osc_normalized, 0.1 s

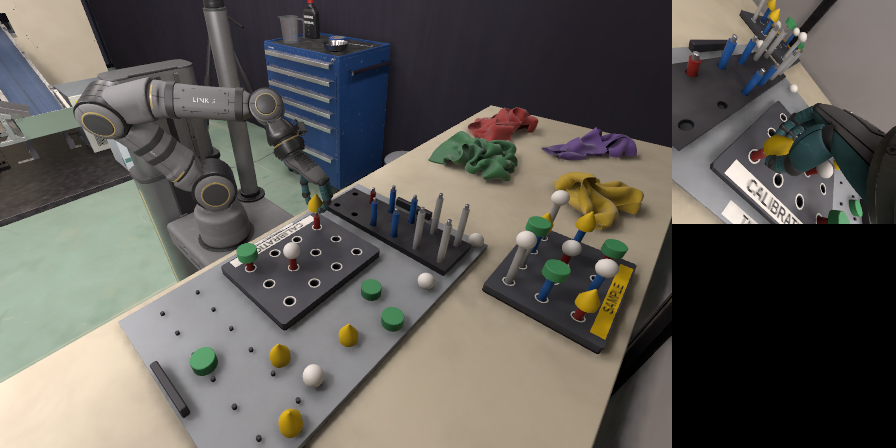R 328 100 95, 0 0 -100, 100 9 0, 26, tips 13 19 104, 20 58 106, 5 58 106. Base. Camera 799 -297 514, -57 55 -61, 70 71 -1

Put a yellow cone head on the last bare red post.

[0.001, 0.002, -0.020, 0.000, 0.000, 0.000, 0.72, 0.000, 0.000, 0.000, 0.000, 0.000, 0.000, 0.000, 0.000, 0.000, 0.000, 0.000, 0.000]
